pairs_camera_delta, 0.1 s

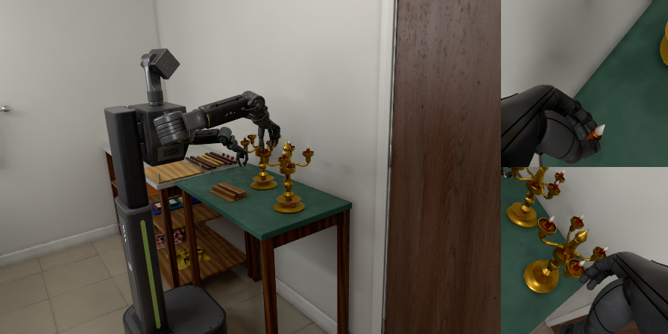R 65 -80 1490, 6 95 29, 61 -27 75, 55, tips 13 5 105, 20 73 106, 5 73 105, -8 34 55, -17 33 50. L -45 -17 2194, 0 93 37, -89 18 -43, 9, tips 13 -27 105, 21 -48 106, 5 -48 105, -9 -35 49, -18 -34 44. Base. Camera 695, -6 -95 -29

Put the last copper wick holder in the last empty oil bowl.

R: position x=+0 y=+0 z=+0 rotation rx=+0.0 ry=+0.0 rz=+0.0 thumb thumb_x=+0 thumb_y=+0 thumb_z=+0 index index_x=+0 index_y=+0 index_z=+0 middle middle_x=+0 middle_y=+1 middle_z=+0 ring ring_x=+0 ring_y=+0 ring_z=+0 little little_x=+0 little_y=+0 little_z=+0 | L: position x=+7 y=-18 z=-21 rotation rx=-10.9 ry=+1.1 rz=-4.7 grip=-9 thumb thumb_x=+2 thumb_y=-9 thumb_z=-3 index index_x=-1 index_y=+6 index_z=-2 middle middle_x=+0 middle_y=+3 middle_z=-2 ring ring_x=+0 ring_y=+0 ring_z=+0 little little_x=+0 little_y=+0 little_z=+0 | base forward=+0 left=+0 turn_left=+0.0
